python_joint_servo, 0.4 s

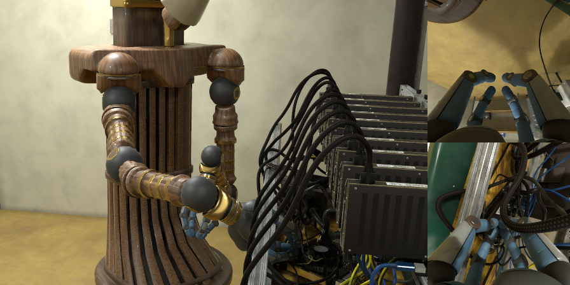R joints 29 73 -49 39 101 -80 -28, 968 -236 828, 28 80 -54, 77 15 62, 9, tips 0 -15 178, 12 0 177, 0 14 177, -15 2 178. L joints -70 -6 23 140 8 -105 -52, 385 -107 607, 27 -42 -87, 28 89 -35, 28, tips 0 24 179, 24 0 179, 0 -24 179, -24 0 179. Torso joints 62. Camera 1798 -1111 1392, -77 58 -25, 60 80 2
right.servo_j([0.512, 1.283, -0.858, 0.689, 1.769, -1.395, -0.489])
right.gripper.move(0.009)
right.move_thumb(0.000, -0.015, 0.178)
right.move_index(0.012, 0.000, 0.177)
right.move_middle(0.000, 0.014, 0.177)
right.move_ring(-0.015, 0.002, 0.178)
left.servo_j([-1.217, -0.101, 0.408, 2.450, 0.137, -1.835, -0.908])
left.gripper.move(0.028)
left.move_thumb(0.000, 0.024, 0.179)
left.move_index(0.024, 0.000, 0.179)
left.move_middle(0.000, -0.024, 0.179)
left.move_ring(-0.024, 0.000, 0.179)
torso.move(0.062)

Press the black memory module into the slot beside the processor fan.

right.servo_j([0.511, 1.283, -0.858, 0.686, 1.768, -1.394, -0.491])
right.gripper.move(0.008)
right.move_thumb(0.000, -0.013, 0.177)
right.move_index(0.012, 0.000, 0.178)
right.move_middle(0.000, 0.014, 0.176)
right.move_ring(-0.012, 0.000, 0.177)
